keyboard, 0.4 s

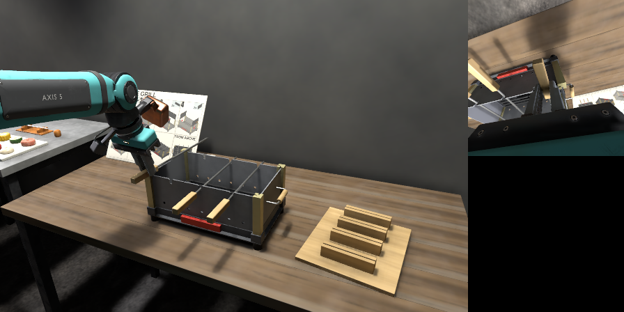R -229 361 767, 15 95 28, -88 0 48, 15. Base. Camera 546, -1 39 92, 100 2 0

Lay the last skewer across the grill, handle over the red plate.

> d18 f13 s27 q2 x15
